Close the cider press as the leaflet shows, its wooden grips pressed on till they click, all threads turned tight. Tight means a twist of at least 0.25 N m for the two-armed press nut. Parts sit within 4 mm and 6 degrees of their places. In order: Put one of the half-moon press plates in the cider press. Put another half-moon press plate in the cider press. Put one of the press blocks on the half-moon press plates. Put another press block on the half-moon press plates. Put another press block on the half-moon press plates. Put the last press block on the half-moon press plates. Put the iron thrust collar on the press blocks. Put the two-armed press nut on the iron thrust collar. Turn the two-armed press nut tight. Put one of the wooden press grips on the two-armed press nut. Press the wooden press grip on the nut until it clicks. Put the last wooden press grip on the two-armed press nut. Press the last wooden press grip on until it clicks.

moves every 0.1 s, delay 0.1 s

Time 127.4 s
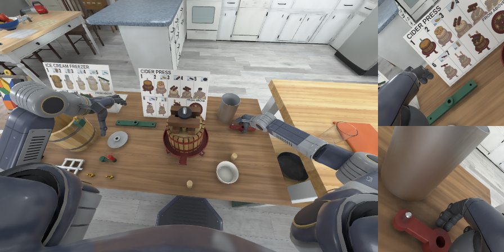C554 R581659363500600500513500599050t515514624i524579625m506580625r490540566l479539560e614581271 L422598330500600500483500401096t515534609i521374609m504372611r487372607l470378587e380589250 E505554

Rt500504500i500496500m500495500
Rt500504500i500496500m500495500
Rt500504500i500496500m500495500
Rt500504500i500496500m500495500
Rt500501500i500496500m500501500
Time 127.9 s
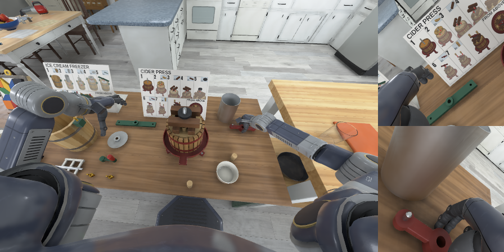C554 R581659363500600501513499599037t515520625i524571625m506571625r490540566l479539560e614581271 L422598330500600500483500401096t515534609i521374609m504372611r487372607l470378587e380589250 E505554

Rt500507499i500498500m500497499r500500499l500500499
Rt501515497i499495499m500493498r500500497l501500498
Rm500493498l501500497
Ri499494498r500500497
R500498499t500514497i499492498m500492498r500500497l501500497
R499490499r500500497e502491503
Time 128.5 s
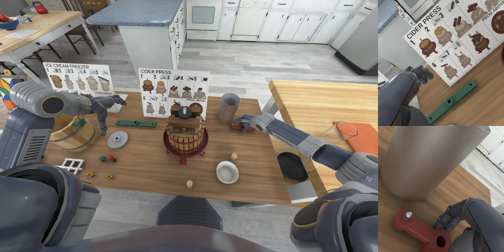C554 R581659363500600501513499599034t516522624i524570625m506571625r490540563l479539557e614581271 L422598330500600500483500401096t515534609i521374609m504372611r487372607l470378587e380589250 E505554

R498479499r500500497l500500498
R493468497500499500500t501516497m500491497r500500497l500500498
R488460495500498500500t501518496i499493499m500490497l500501498
R482455494500496500500t502520495i499492498m500489496r500501498l500501498e506475503
R477453493500494500500e505474504
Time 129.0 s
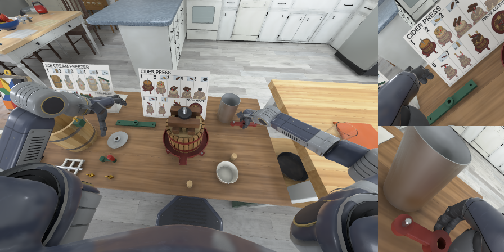C554 R578645362500600501511499599032t515523624i523569625m506571626r491540559l479539553e616575270 L422598330500600500483500401096t515534609i521374609m504372611r487372607l470378587e380589250 E505554

R473453492500493500500m499488496r499501498l500501499e503475505
R471453491500493500500e501473507
R471454490500492500500e499473508
R471454490500492500500t501519495r500502499l500501499e497475509
R471454490500492500500e497476509
